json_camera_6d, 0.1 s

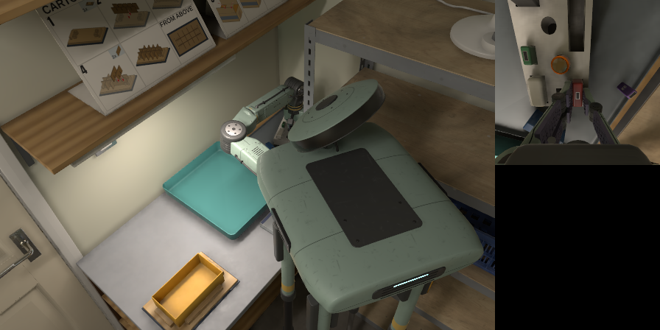R 209 -137 1846, 9 69 72, 94 19 -30, 16. Base. Camera 1300, -9 -70 -71
{"arm": {"position": [0.209, -0.137, 1.846], "rotation": [0.340, -0.697, 0.631, 0.936, 0.189, -0.296], "gripper": 0.016}, "base": [0.000, 0.000, 0.000]}

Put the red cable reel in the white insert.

{"arm": {"position": [0.209, -0.136, 1.846], "rotation": [0.340, -0.698, 0.630, 0.936, 0.189, -0.296], "gripper": 0.032}, "base": [0.000, 0.000, 0.000]}
